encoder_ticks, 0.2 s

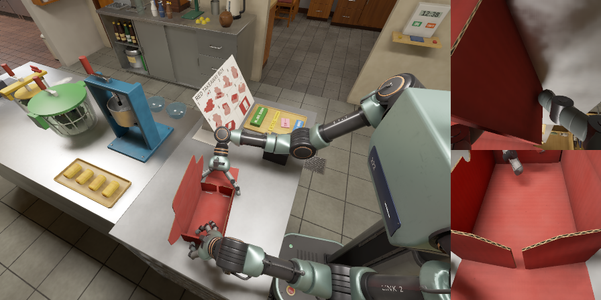R joints 34 2 58 56 -93 -1, 585 -67 24, -3 81 -59, 100 4 0, 126, tips 0 -92 134, 12 91 136, -12 91 136. L joints 11 -7 100 11 -76 -110, 604 134 37, 57 -29 -77, 37 93 -7, 51, tips 0 21 145, 12 -74 146, -12 -20 146. Torso joints 737. Base. Camera 451 344 796, 14 -63 -76, -98 -20 -1
2431,2071,2703,2681,988,2037,126,0,-92,134,12,91,136,-12,91,136,2179,1968,3186,2170,1188,793,51,0,21,145,12,-74,146,-12,-20,146,737,0,0,2048

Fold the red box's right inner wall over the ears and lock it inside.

2405,2095,2754,2704,983,2066,126,0,-93,134,12,92,135,-12,92,135,2208,2010,3213,2257,1112,870,46,0,21,145,12,-61,146,-12,-20,146,737,0,0,2048
